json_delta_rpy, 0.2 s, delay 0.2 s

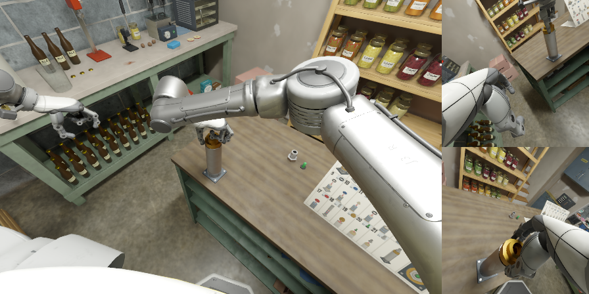R 554 177 217, 1 0 -100, 41 -91 0, 57, tips 12 11 134, 27 84 136, 7 85 136, -11 44 63. L 434 600 252, -4 -6 -100, -86 50 0, 37, tips 13 -14 128, 16 -88 129, 7 -47 80, -11 -43 71. Base. Camera 129 28 707, 62 18 -76, 28 -96 0

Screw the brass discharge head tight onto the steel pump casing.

{"right": {"position": {"x": 0.7, "y": 0.3, "z": 0.3}, "rotation": {"roll": -0.2, "pitch": 0.1, "yaw": 22.6}, "grip": 0.66, "thumb": {"thumb_x": -0.2, "thumb_y": 0.5, "thumb_z": 0.7}, "index": {"index_x": -0.5, "index_y": 2.4, "index_z": 0.0}, "middle": {"middle_x": 0.0, "middle_y": 2.1, "middle_z": 0.0}, "ring": {"ring_x": 0.0, "ring_y": -1.0, "ring_z": 4.7}}, "left": {"position": {"x": -0.3, "y": -0.2, "z": 0.2}}}
